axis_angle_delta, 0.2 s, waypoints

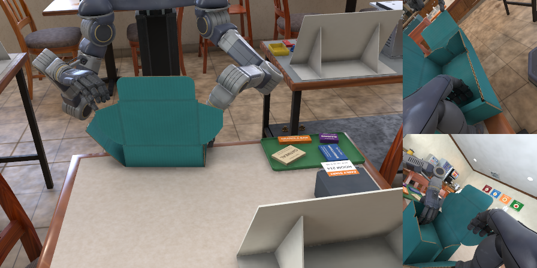R 450 -181 911, 45 46 -76, 53 55 65, 62, tips 15 8 125, 21 85 125, 4 85 126, -13 86 122, -27 88 109. L 515 106 774, 0 4 -100, 3 100 4, 54, tips 15 -13 124, 21 -81 126, 4 -82 125, -13 -82 121, -27 -84 109. Base. Camera 1588 30 1428, -86 7 -50, 10 99 -4

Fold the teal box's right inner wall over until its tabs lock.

right position: 0.1 0.0 -0.1; rotation: -0.29 0.94 -0.17 0.1; gripper: 6.1; thumb: 0.0 0.0 0.0; index: 0.0 0.0 0.0; middle: 0.0 0.0 0.0; ring: 0.0 0.0 0.0; little: 0.0 0.0 0.0
left position: -0.1 0.1 -1.0; rotation: 0.99 0.02 -0.13 1.6; gripper: 5.6; thumb: 0.0 0.0 0.0; index: 0.1 -0.2 0.0; middle: 0.0 -0.3 0.1; ring: 0.0 0.0 0.0; little: 0.0 0.0 0.0
base: 0.0 0.0 0.0
